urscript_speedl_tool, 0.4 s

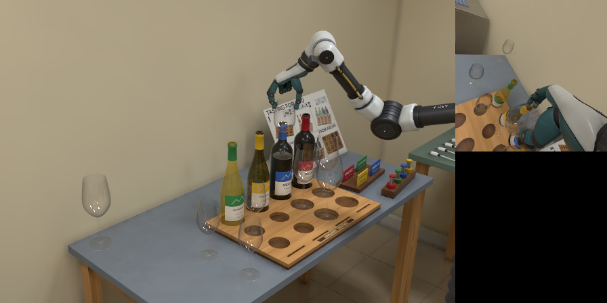R 187 557 1705, 0 100 1, -97 0 25, 53, tips 15 13 124, 24 81 126, 7 81 125, -10 43 56, -22 42 51. Base. Camera 989, 0 39 92, 100 0 0

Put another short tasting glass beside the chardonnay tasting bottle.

speedl(in_tool([0.000, -0.001, 0.201, 0.00, 0.00, 0.00]), a=5)
rq_move(153)
set_thumb([0.000, 0.000, 0.000])
set_index([0.000, 0.000, 0.000])
set_middle([0.000, 0.000, 0.000])
set_ring([0.000, 0.000, 0.000])
set_little([0.000, 0.000, 0.000])
set_base([0.000, 0.000, 0.000])
